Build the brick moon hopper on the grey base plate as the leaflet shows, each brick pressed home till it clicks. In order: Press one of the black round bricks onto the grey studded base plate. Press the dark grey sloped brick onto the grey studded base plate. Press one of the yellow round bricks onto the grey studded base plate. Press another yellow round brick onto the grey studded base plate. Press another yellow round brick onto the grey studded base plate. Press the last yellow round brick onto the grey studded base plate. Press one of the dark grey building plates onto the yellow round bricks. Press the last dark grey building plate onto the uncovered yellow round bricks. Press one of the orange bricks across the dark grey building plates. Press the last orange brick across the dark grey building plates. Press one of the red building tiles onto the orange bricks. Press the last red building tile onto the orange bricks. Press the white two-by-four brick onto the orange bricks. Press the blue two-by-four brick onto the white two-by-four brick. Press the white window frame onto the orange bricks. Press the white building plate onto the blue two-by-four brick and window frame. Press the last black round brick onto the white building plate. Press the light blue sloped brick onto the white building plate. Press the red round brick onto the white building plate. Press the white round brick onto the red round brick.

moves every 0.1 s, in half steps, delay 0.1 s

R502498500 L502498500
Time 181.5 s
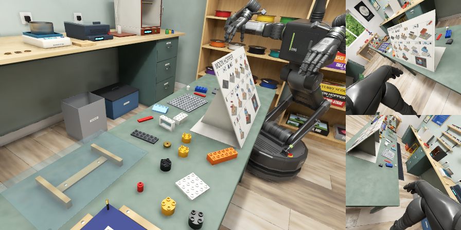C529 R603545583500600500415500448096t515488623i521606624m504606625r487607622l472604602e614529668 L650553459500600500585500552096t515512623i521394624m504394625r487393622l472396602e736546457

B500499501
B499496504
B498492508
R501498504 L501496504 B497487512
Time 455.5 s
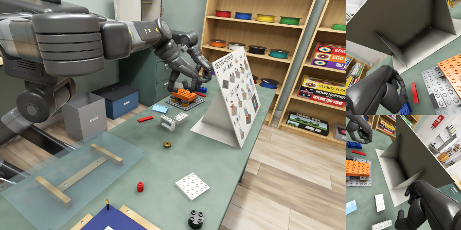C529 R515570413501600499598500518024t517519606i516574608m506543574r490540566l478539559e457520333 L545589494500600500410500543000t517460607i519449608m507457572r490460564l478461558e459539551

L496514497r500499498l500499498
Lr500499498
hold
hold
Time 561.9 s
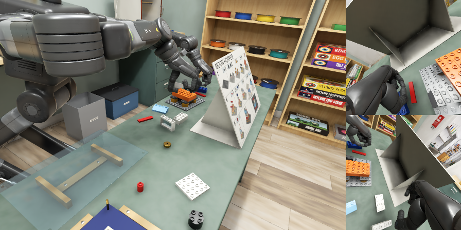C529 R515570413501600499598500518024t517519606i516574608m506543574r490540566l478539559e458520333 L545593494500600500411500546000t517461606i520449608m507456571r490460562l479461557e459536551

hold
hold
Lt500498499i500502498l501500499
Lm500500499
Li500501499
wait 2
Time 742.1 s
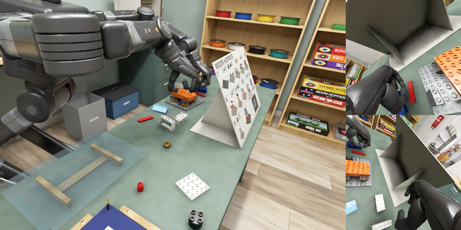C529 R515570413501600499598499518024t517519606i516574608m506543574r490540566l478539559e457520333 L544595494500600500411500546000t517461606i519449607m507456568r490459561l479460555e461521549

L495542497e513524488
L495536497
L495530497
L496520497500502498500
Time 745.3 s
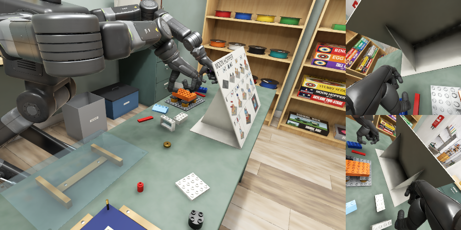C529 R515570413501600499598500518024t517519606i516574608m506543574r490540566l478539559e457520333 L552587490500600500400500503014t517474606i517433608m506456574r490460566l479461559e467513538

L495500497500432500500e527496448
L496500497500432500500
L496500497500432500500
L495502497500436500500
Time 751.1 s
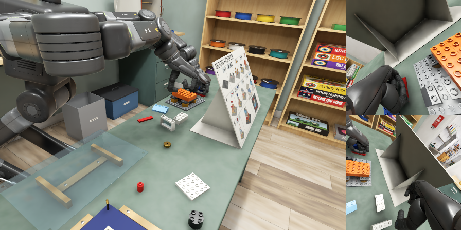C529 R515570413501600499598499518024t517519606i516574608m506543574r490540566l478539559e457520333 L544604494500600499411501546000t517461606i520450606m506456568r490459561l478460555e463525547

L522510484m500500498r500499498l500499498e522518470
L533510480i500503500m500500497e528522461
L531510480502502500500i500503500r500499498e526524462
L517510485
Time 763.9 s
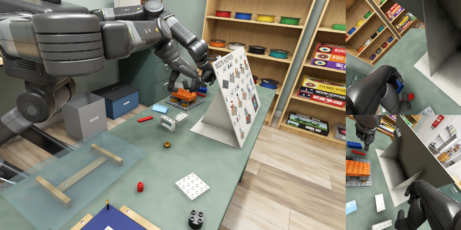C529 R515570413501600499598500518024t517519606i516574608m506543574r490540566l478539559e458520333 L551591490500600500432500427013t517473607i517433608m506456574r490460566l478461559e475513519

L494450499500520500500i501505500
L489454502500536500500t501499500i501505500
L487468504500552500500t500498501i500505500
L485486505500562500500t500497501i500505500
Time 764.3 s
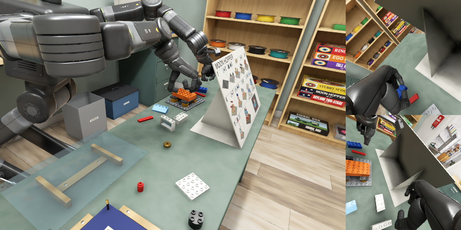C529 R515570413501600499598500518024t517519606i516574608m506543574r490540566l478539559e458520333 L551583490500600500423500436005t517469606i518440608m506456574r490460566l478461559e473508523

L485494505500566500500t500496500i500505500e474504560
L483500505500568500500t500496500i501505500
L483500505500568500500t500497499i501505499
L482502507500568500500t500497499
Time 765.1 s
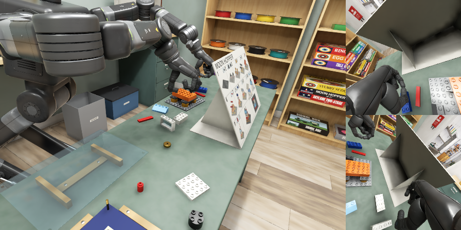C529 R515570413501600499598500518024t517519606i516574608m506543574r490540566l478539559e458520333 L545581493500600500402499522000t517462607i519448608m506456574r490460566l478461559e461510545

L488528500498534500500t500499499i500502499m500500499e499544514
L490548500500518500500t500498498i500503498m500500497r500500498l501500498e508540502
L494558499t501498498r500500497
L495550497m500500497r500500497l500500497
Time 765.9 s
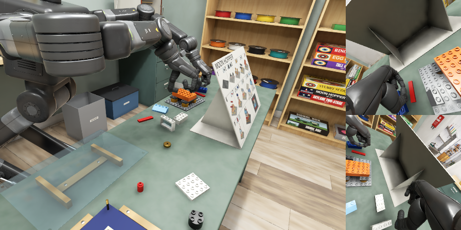C529 R515570413501600499598500518024t517519606i516574608m506543574r490540566l478539559e457520333 L544593494500600500411500546000t518460606i519449608m506456569r490460562l478460556e461518548

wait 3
Lt500498499
hold
hold
L497512495t500499499
L497528495
L497540495
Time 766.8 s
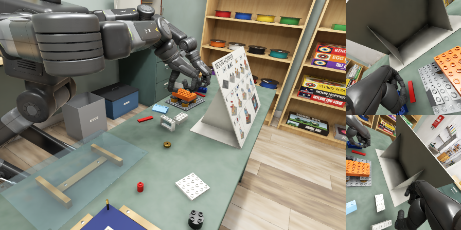C529 R515570413501600499598499518024t517519606i516574608m506543574r490540566l478539559e457520333 L544595494500600500411500546000t517460606i519449608m506456568r490459561l478459555e461519548

L496542497
L495536497
L495530497
L495522497
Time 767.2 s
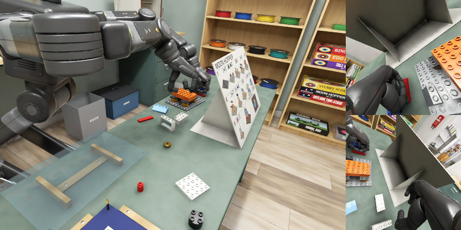C529 R515570413501600499598500518024t517519606i516574608m506543574r490540566l478539559e457520333 L544602494500600500411500546000t517461606i519449608m506456568r490459561l478459555e462523547

L495518497e510516490
L501512494
L508510489t501497499
L522510484t501496498i501502499m500500498r500499498l500500499
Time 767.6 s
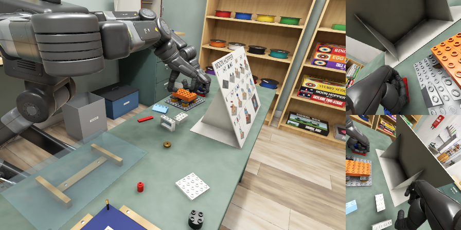C529 R515570413501600499598499518024t517519606i516574608m506543574r490540566l478539559e458520333 L545604493501600499411501546000t517461606i520450606m506456568r490459561l478459555e463524546

L533510480l500500498
L528510481i500503500m500499497r500499498
L517508485t501495499r500499498
Ll500499499
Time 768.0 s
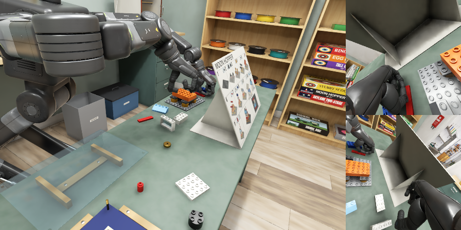C529 R515570413501600499598500518024t517519606i516574608m506543574r490540566l478539559e458520333 L551604490500600499411501546000t517461605i520450606m506456565r490458559l478459553e467526541

L497506495t501495499
L495496497
L495484497
L495468497t501500499i500498499m500500502r500501501l501501501
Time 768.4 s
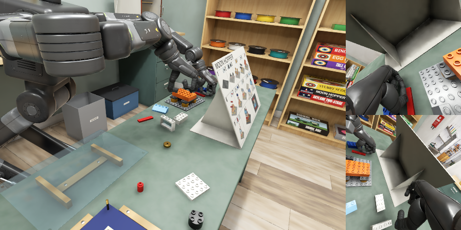C529 R515570413501600499598500518024t517519606i516574608m506543574r490540566l478539559e458520333 L552604490500600500411500546000t517461606i519450608m506455565r490457558l478458552e468527540

L495458497t500507501i499489500m500502504r500500502l501502503e500488500
L495468497t500512501i498484500m500501508r500501505l501502506
Lt499511501i498486501l500501504
Lt500507500m500500505l500500503
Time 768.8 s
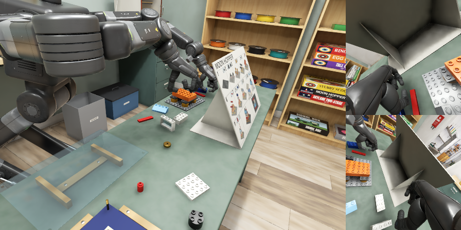C529 R515570413501600499598499518024t517519606i516574608m506543574r490540566l478539559e458520333 L552598490500600500411500546007t517469607i518437608m506457571r490458561l479461557e467523540

Lm500500502r500500502l500500502
Lr500500502
L495496497
L495490497r500501501
L495474497500496500500r500501501
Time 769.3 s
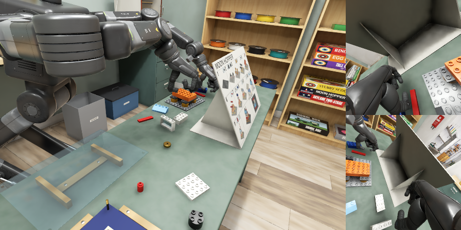C529 R515570413501600499598499518024t517519606i516574608m506543574r490540566l478539559e458520333 L552598490500600500411500546013t517473607i517433608m506457574r490459564l478461559e467522541

L495456497500488500500r500501501
L496450497500472500500
L495462497502456500500r500500501e506460479
L493478496502444500500e509470475
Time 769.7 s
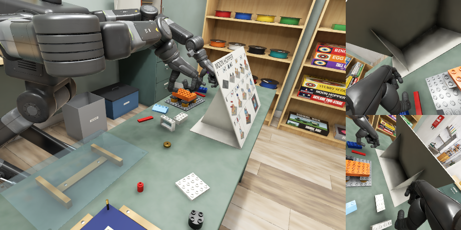C529 R515570413501600499598500518024t517519606i516574608m506543574r490540566l478539559e458520333 L552590490500600499408500538014t517473607i517433608m506457574r490460565l478461559e466517541

L495490497500436500500e513490474
L496498497500432500500e518504469
L496502497500432500500
L495500495500432500500
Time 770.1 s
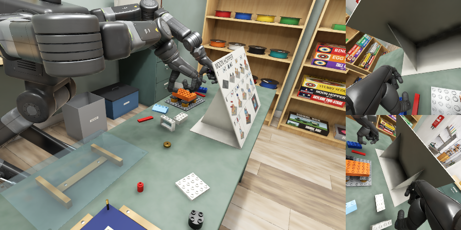C529 R515570413501600499598500518024t517519606i516574608m506543574r490540566l478539559e458520333 L552587490500600500400500497014t518474607i517433608m506457574r490460566l479461559e468512536

L493502496500432500500
L495500497500432500500e525506444
L496500499502436500500
L496500497502446500500
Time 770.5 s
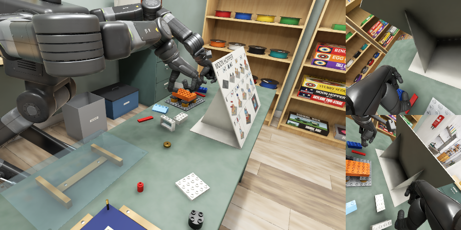C529 R515570413501600499598500518024t517519606i516574608m506543574r490540566l478539559e458520333 L551587490500600499412500452014t517474607i517433608m506457574r490460566l479461559e472511527

L495504497500458500500
L495510497500474500500
L496518499
L496520499
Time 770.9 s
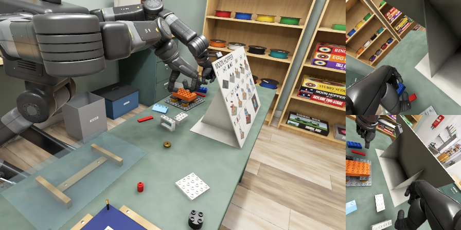C529 R515570413501600499598500518024t517519606i516574608m506543574r490540566l478539559e458520333 L551588490500600500431500427014t518474607i517433608m506457574r490460566l479461559e475512519

L498516500500500500500
L496510497
hold
hold
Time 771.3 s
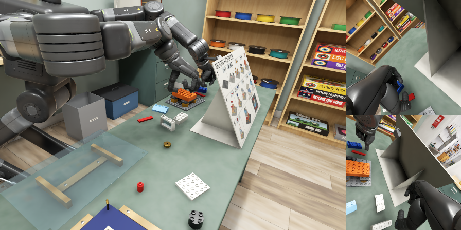C529 R515570413501600499598500518024t517519606i516574608m506543574r490540566l478539559e458520333 L551591490500600500432500427014t518474607i517433608m506457574r490460566l479461559e475514519

hold
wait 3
L496494497t500495500i501505500
L496484497500502500500
L496464499500508500500i501505500e495486507
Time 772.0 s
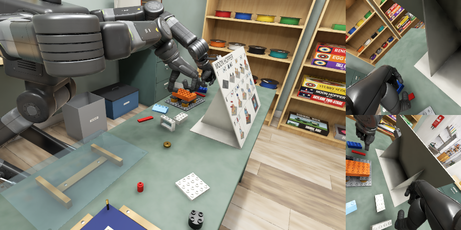C529 R515570413501600499598500518024t517519606i516574608m506543574r490540566l478539559e458520333 L551590490500600500432500427010t517471607i518435608m506457574r490460566l479461559e475514519

L494452501500520500500t500498500i500505500e488474520
L489454502500536498500i500505500
L485470505500552500500t500498500i500505500
L485484505500560500500t500497500i501505500
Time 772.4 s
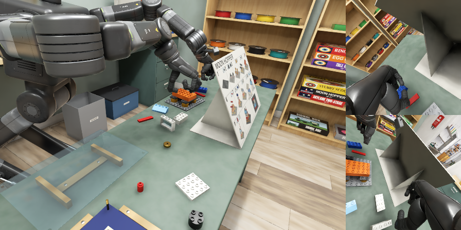C529 R515570413501600499598500518024t517519606i516574608m506543574r490540566l478539559e458520333 L550582490500600500420500440004t518468607i518441608m506457574r490460566l479461559e473508523

L485494505500566500500t500496500i501505500
L485500505500568500500i501505499e474514558
L485500505500568500500t500497499i500504499e470514557
L483500505500566500500t500497500e474516548
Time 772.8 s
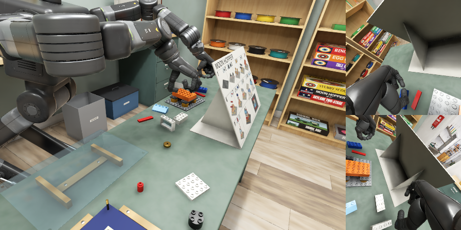C529 R515570413501600499598500518024t517519606i516574608m506543574r490540566l478539559e458520333 L548581492500600500402500482000t518464607i519447608m506457574r490460566l479461559e466508536

L481502504500568500500t500497500
L483500505500566500500t500496500i500501500
L485506505500560500500t500495499
L489514502500548500500t500499499
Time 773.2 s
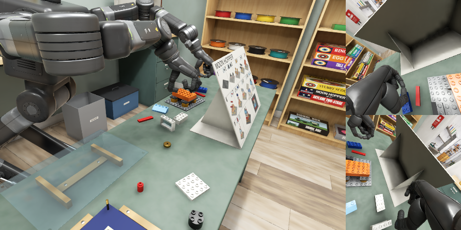C529 R515570413501600499598499518024t517519606i516574608m506543574r490540566l478539559e457520333 L545581493500600500404500528000t518461607i519448608m506457574r490460566l479461559e461510546

L490528500500534500500t500498498i500503498m500500498r500500498l500500499
L492548498500518500500i501504498m500500497r500500497l500500497
L493558496m500500497e511534494
L495550497m500500497r500500497l501499498
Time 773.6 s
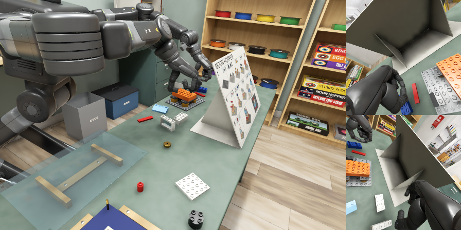C529 R515570413501600499598499518024t517519606i516574608m506543574r490540566l478539559e457520333 L544588494500600500412500547000t517460606i519449607m507457572r490460564l478461557e460516549

L495530497i500502499l501499498
L496512497m500499498r500499498
L495506497l500500499
Lm500500499
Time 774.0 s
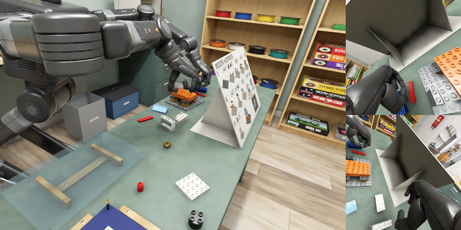C529 R515570413501600499598499518024t517519606i516574608m506543574r490540566l478539559e457520333 L544593494500600500411500546000t517460606i519449608m507456569r490459561l479460555e461519548

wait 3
Li500501499
Lt500498499
hold
hold
L496512499
L496526499
L496540499
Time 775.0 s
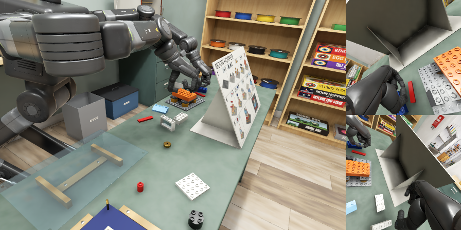C529 R515570413501600499598499518024t517519606i516574608m506543574r490540566l478539559e457520333 L544594494500600500411500546000t517460606i519449607m507456568r490459561l479460555e461519548

L495542497
L495538497t501499499
L495528497
L495522497
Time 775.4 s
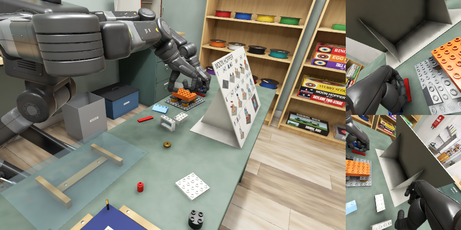C529 R515570413501600499598500518024t517519606i516574608m506543574r490540566l478539559e457520333 L544602494500600500412500547000t517460606i519449607m507456568r490459561l479460555e462523547

L496518497
L501512494t500498499
L508510489t500497499i500502500
L522510482t500496499m500500499r499499498l500500499e522518470
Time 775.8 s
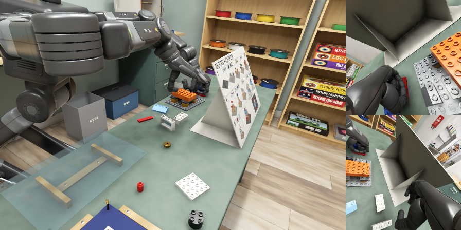C529 R515570413501600499598499518024t517519606i516574608m506543574r490540566l478539559e457520333 L544604494500600500411500546000t518461606i520450606m507456568r490459561l479460555e463525547

L533508478m500499498l500499498e528522461
L530508481t500495499i500502500r500499497e526522462
L519510487m500499498
L505508493l500500499
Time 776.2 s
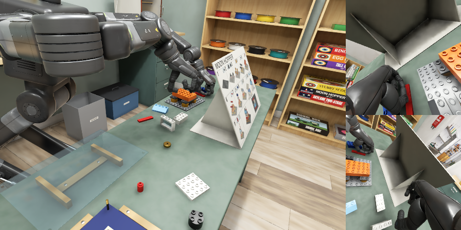C529 R515570413501600499598500518024t517519606i516574608m506543574r490540566l478539559e458520333 L551604491500600500411500546000t517461606i520450606m507456566r490458559l478459553e467526541

L497506495
L495496497t501496499m500500499
L493484496
L495468497t501500500i500498500m500501501r500501502l501500501
